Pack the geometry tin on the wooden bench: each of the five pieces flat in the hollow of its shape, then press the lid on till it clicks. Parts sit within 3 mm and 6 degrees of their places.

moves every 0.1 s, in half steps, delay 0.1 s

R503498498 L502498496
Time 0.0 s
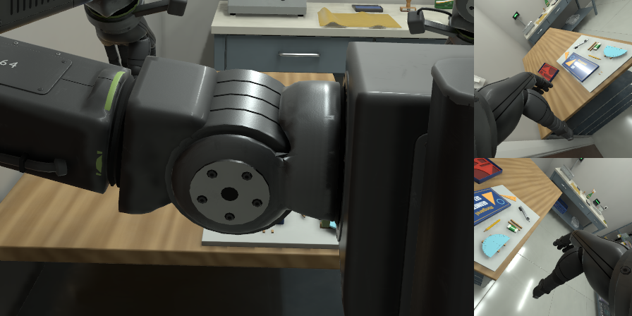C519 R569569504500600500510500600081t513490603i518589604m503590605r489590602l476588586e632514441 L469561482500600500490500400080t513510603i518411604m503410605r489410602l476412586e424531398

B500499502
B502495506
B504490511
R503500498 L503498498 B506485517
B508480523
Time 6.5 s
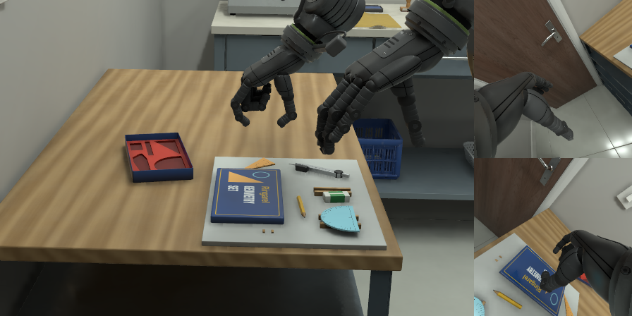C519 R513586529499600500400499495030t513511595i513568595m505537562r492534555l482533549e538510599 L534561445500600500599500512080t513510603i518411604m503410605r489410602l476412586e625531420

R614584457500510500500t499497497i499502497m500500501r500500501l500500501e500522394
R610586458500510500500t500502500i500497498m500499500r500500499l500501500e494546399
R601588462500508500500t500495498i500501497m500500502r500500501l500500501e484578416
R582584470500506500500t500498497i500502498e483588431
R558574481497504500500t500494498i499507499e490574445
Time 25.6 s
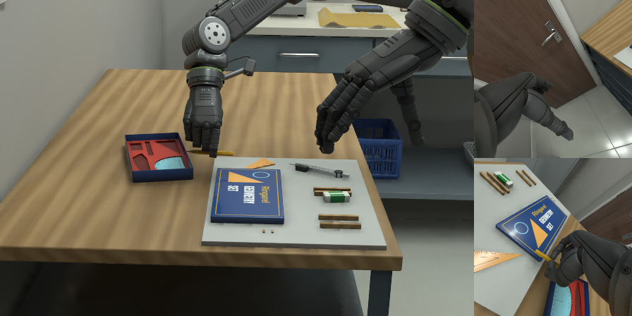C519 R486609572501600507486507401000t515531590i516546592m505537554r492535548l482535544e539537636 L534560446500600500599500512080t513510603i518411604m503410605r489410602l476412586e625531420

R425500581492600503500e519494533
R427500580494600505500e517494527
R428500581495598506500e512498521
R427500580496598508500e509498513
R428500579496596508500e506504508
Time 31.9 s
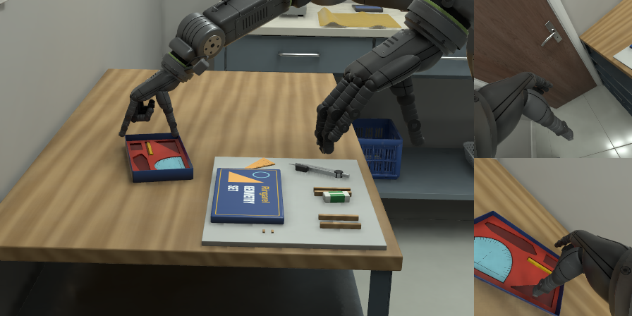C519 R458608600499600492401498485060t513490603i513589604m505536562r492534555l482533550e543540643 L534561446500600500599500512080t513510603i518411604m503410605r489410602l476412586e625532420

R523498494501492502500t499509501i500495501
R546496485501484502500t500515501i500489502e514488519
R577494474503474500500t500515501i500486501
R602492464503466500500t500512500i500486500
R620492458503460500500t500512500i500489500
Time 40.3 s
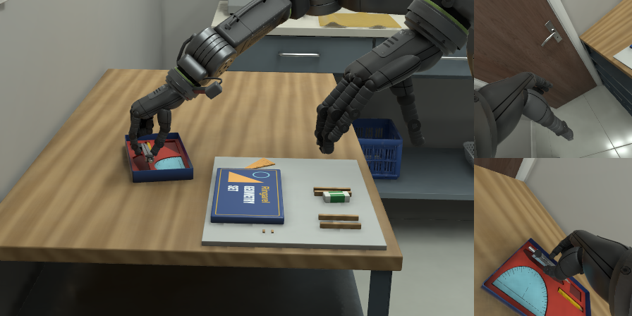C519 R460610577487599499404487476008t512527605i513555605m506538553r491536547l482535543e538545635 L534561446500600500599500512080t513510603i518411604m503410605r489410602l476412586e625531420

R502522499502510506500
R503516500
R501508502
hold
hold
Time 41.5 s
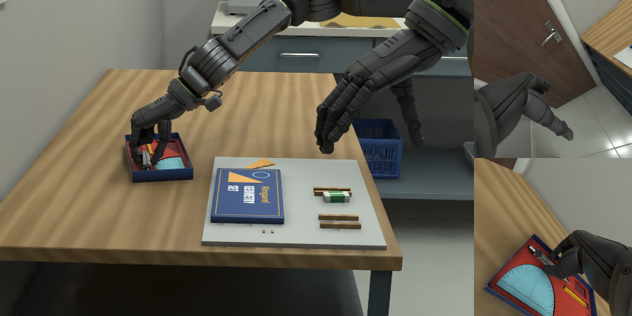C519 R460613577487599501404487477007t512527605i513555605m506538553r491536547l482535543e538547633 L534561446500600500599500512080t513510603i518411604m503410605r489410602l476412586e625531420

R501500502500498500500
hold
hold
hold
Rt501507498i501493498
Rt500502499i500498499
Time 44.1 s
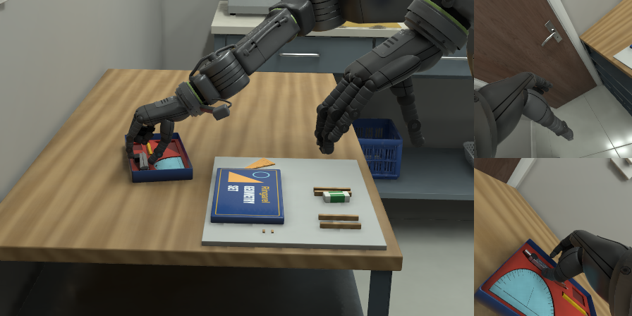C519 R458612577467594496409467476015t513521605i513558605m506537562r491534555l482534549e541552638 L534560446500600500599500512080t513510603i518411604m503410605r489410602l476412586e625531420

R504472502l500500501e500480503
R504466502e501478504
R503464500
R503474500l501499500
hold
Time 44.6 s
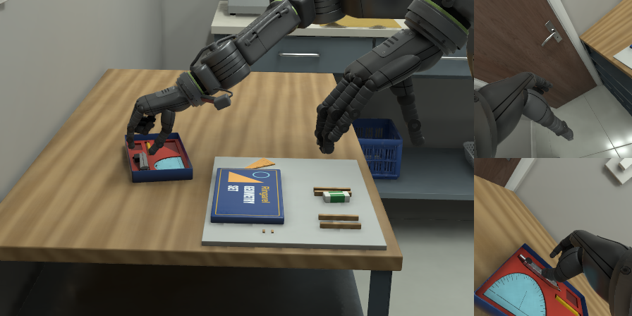C519 R458606577467594496409467476015t513521605i513558605m506537562r491534555l482533550e541549639 L534560446500600500599500512080t513510603i518411604m503410605r489410602l476412586e625531420

Rl501499500
hold
hold
R500502517498500501500
R497504534
R493508555
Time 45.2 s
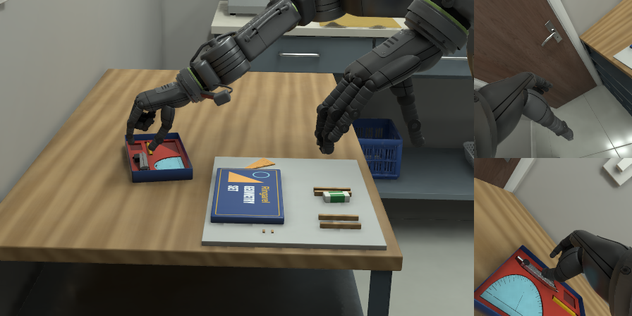C519 R458606578467594496409467476015t513521605i513558605m506537562r491534555l482533550e541549640 L534561446500600500599500512080t513510603i518411604m503410605r489410602l476412586e625531420

R491512563
R492518557
R494524543
R498526524
R499524513
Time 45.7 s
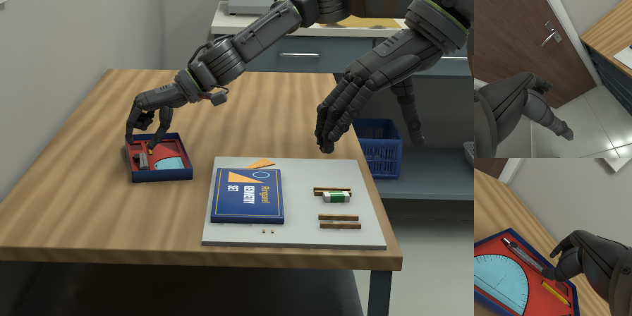C519 R456610588467594495409467476015t513521605i513558605m506537562r491534555l482533550e544550644 L534560446500600500599500512080t513510603i518411604m503410605r489410602l476412586e625531420

hold
R501506502
hold
hold
R499500498
R496500495
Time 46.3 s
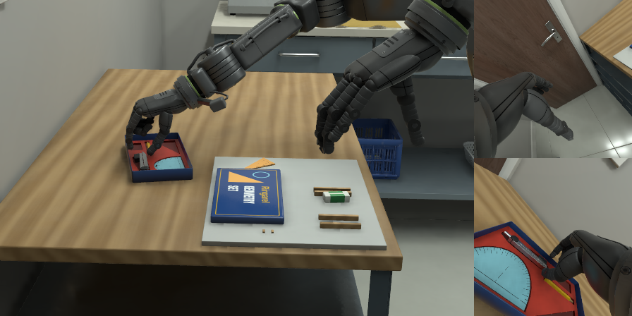C519 R456612588467594495409467476015t513521605i513558605m506537562r491534555l482533550e544552644 L534560446500600500599500512080t513510603i518411604m503410605r489410602l476412586e625531420

R495500494
R497500492
R498500494e493496490
Re494494492
R500498500
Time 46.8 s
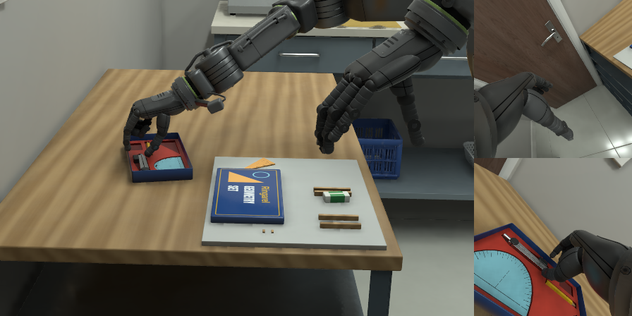C519 R455612587467594495409467476015t513520605i513558605m506537562r491534555l482533550e543551642 L534561446500600500599500512080t513510603i518411604m503410605r489410602l476412586e625531420

hold
Rt500501499
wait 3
R504488502
R505476504
R505464504
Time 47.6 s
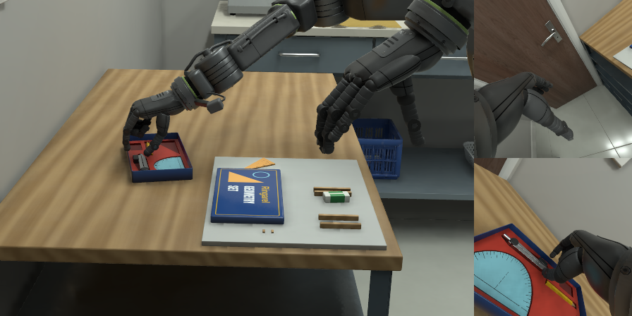C519 R455611587467594495409467476014t513521604i513558605m506537562r491534555l482533550e543550642 L534561446500600500599500512080t513510603i518411604m503410605r489410602l476412586e625531420

R504460502
R504470502
R503482500
R503492500
hold
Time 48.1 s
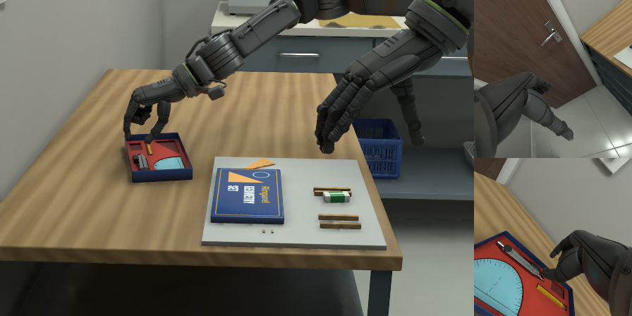C519 R455606587467594495409467476014t513521604i513558605m506537562r491534555l482533550e544548644 L534561446500600500599500512080t513510603i518411604m503410605r489410602l476412586e625531420

hold
hold
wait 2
R520498490498502497500t500493500i500506500
R542498480495502494500t500488500i500511500
R572496463493502490500
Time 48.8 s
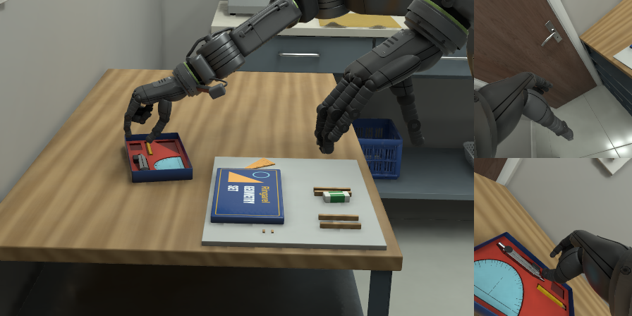C519 R457606586468595495408468477022t513516604i512563605m506537562r491534555l482533550e544548644 L533561446500600500599500512080t513510603i518411604m503410605r489410602l476412586e625531420

R597496453491502487500e514496519
R612496444488502484500e513494518
R620494438487502482500e512494516
R625496435487504482500e508496511
R627496433487504482500
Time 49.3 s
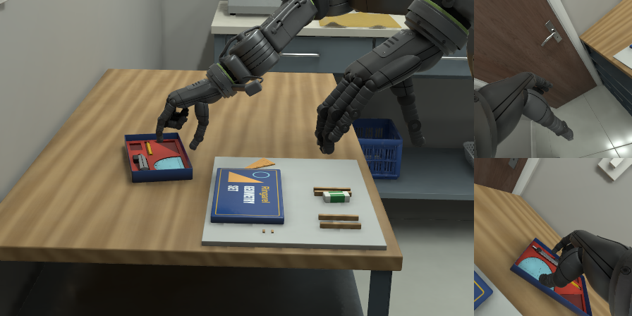C519 R478605575477597488405475481031t513509604i512569605m506537562r491534555l482533550e547547648 L534561446500600500599499512080t513510603i518411604m503410605r489410602l476412586e625531420

R630496434486504481500
R630496434486502481500
R630496434486502481500
R628496435486502481500e486510481
R628496435484502482500e481508474
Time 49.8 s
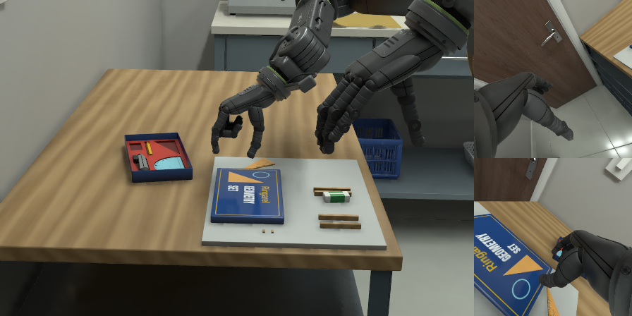C519 R503604562488597480402485485031t513509604i512569605m506537562r491534555l482533550e546549647 L534561446500600500599500512080t513510603i518411604m503410605r489410602l476412586e625531420

R629496432484502482500
R630498434486502483500
R627500433486502483500e462502441
R620508438486502483500e457482430
R610516443487502485500e454464415
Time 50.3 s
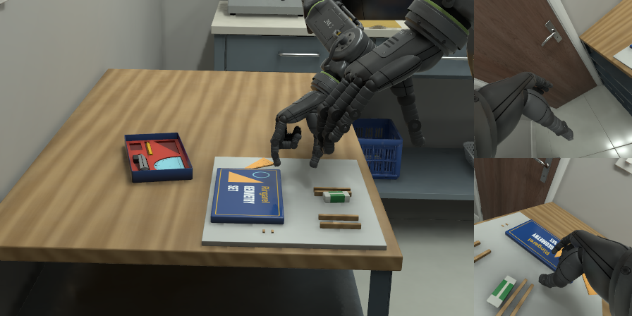C519 R527604548498595470401494488031t513509604i512569605m506537562r491534555l482533550e540550638 L534560446500600500599500512080t513510603i518411604m503410605r489410602l476412586e625531420

R586528458491502487500e461468422
R557534474e471478439
R533526488e483488463
R515516497
R506506501499500498500
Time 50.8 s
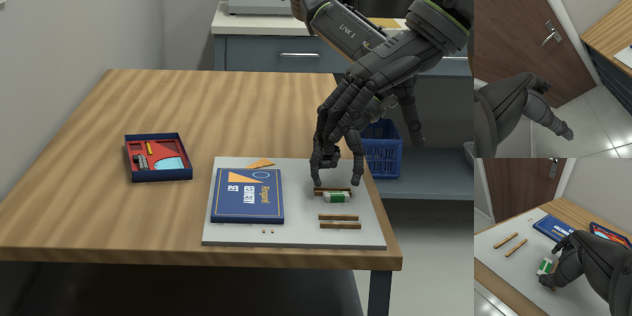C519 R539609542503594466401499489031t513509604i512569605m506537562r491534555l482533550e535546627 L534561445500600500599500512080t513510603i518411604m503410605r489410602l476412586e625531420

hold
hold
hold
R502508499
R503518498500502500500
R503522498
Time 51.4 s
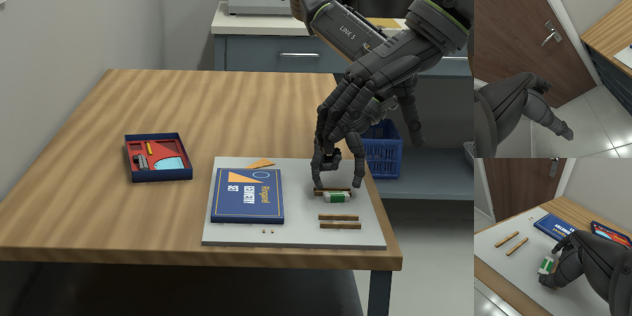C519 R539610541504594466401500489031t513509604i512569605m506537562r491534555l482533550e535547626 L534561446500600500599500512080t513510603i518411604m503410605r489410602l476412586e625531420

R502522499
hold
hold
hold
hold
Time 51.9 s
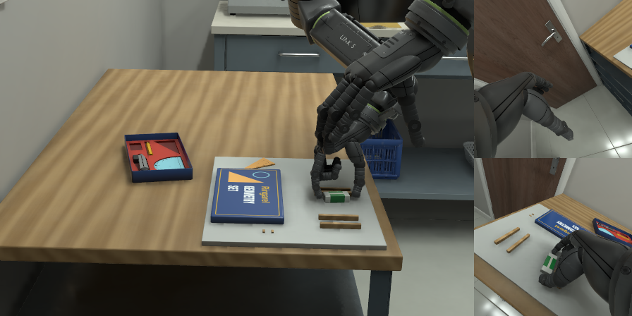C519 R539613541504594466401500490031t513509604i512569605m506537562r491534555l482533550e534549625 L534561446500600500599500512080t513510603i518411604m503410605r489410602l476412586e625531420

R502500503
hold
Rt500504500i500497500
Rt500506500i500495500
Ri500495500
Rt500504500i500495500
Rt500500501i500498500
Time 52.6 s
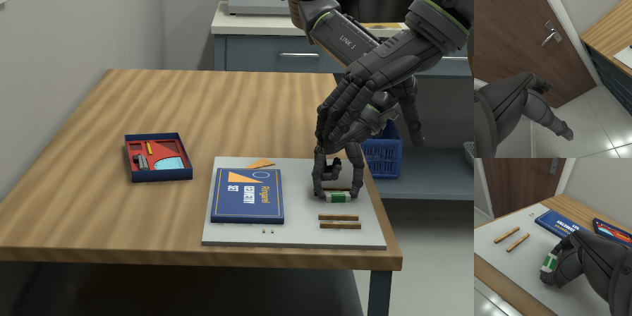C519 R539614541504594466401500490025t513513604i512564605m506537562r491534555l482533550e534549625 L534561446500600500599500512080t513510603i518411604m503410605r489410602l476412586e625531420

Rt500503500i500496500
Rt501506499i501495499m500500497r500500498l500500498
Rt501508499i501494499
Rt500507499i501494499r500500497
Rm500500497l501500498
Rr500500498
Rm500500497r500501498
hold
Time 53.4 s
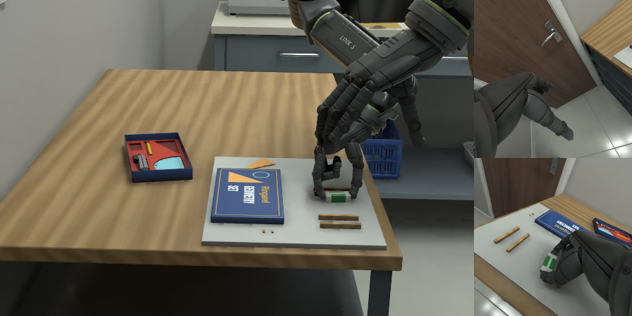C519 R539614541504594466401500490023t512515604i513564605m506537556r492534551l483533546e534549625 L534561446500600500599500512080t513510603i518411604m503410605r489410602l476412586e625531420

Rl500501499
R501496502
R501490502
R500476503e500478500
R495460506500502500500e500450500
R469452525498516501500e507436513
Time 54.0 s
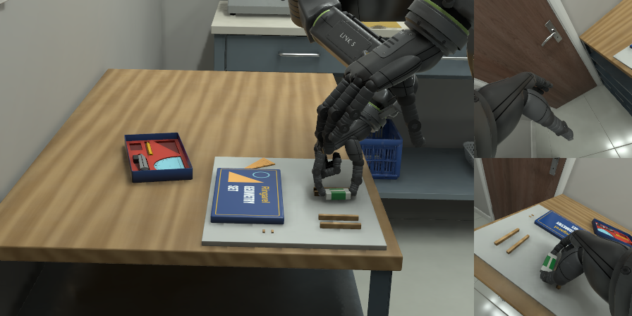C519 R539611541503594466401500490023t512515604i513564605m506537556r492534551l482534546e534547625 L534561446500600500599500512080t513510603i518411604m503410605r489410602l476412586e625531420

R441452548500532503500e513424525
R413464567501546504500e518432536
R395478580501554504500e522452541
R387490586501558504500e522476541
R383496587501560504500e519492540
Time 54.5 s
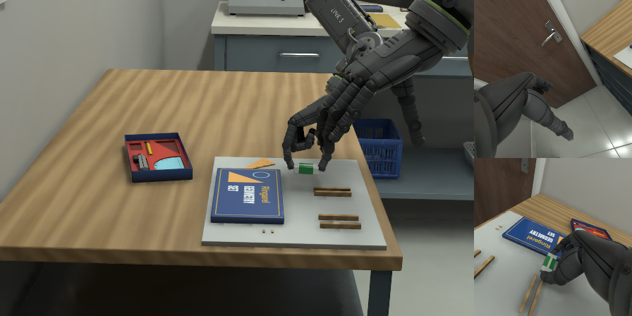C519 R522605553492594466402498518023t512515604i513564605m506537556r492534551l482534546e538535632 L534561446500600500599500512080t513510603i518411604m503410605r489410602l476412586e625531420

R382500590504562505500e514498529
R381500588504562505500e510498520
R382500590504562505500e504484502
R381500588504562505500e499482491
R381500588504562505500e494490485
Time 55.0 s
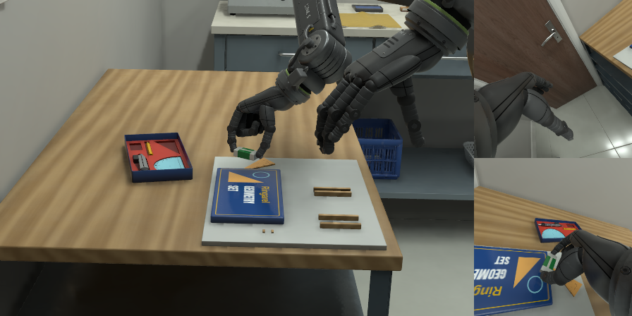C519 R499605570478594474417496555023t512515604i513564605m506537556r492534551l482534546e540534636 L534561446500600500599500512080t513510603i518411604m503410605r489410602l476412586e625531420

R380500586504562505500e488502477
R380500586505562504500e484500467
R380500586505562504500e479496454
R380500586505562504500t501506499r500501499l500501499e476502446
R380500586506562505500
